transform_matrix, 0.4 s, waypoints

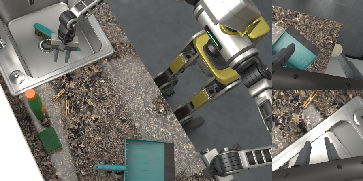R 671 -275 978, 37 24 -90, 88 -42 25, 35. L 415 430 1136, 0 0 -100, 0 100 0, 110. Camera 820 358 2260, -27 -26 -93, -87 49 12
right matrix: 0.311 0.875 0.370 0.671 0.876 -0.415 0.244 -0.275 0.368 0.248 -0.896 0.978; gripper: 0.035
left matrix: -1.000 -0.002 0.000 0.415 -0.002 1.000 -0.001 0.430 0.000 -0.001 -1.000 1.136; gripper: 0.110

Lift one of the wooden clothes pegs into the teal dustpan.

right matrix: 0.492 0.696 0.522 0.701 0.663 -0.689 0.294 -0.224 0.564 0.201 -0.801 0.976
